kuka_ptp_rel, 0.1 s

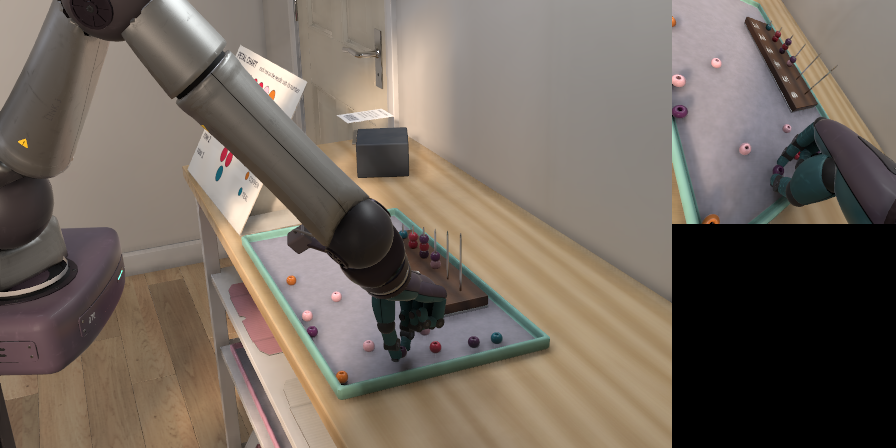R joints 29 43 22 102 41 32 -107, 536 13 30, -1 0 -100, 52 86 0, 2, tips 15 35 124, 16 60 126, 7 44 70, -10 40 62, -21 40 56. Torso joints 690. Camera 521 -921 598, -6 92 -39, 100 4 -5

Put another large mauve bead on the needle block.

PTP_REL {A1 -2.42, A2 -1.07, A3 -0.19, A4 -0.50, A5 -0.29, A6 -0.10, A7 2.89}
GRIP(0.0)
SET_middle({middle_x 0.0, middle_y 0.1, middle_z -1.4})
SET_ring({ring_x 0.0, ring_y 0.0, ring_z -1.4})
SET_little({little_x -0.2, little_y 0.4, little_z -1.7})
